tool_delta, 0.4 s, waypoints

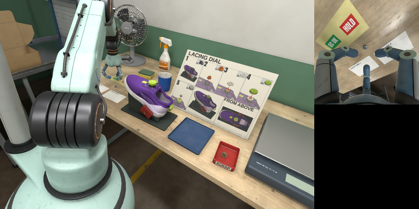R -217 511 937, 0 100 0, -27 0 -96, 43, tips 0 -30 133, 26 15 132, -26 15 132. Base. Camera 572, 3 59 81, 100 -6 0

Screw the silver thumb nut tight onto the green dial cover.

R497498521501500500501t500500500i500500499m499500500
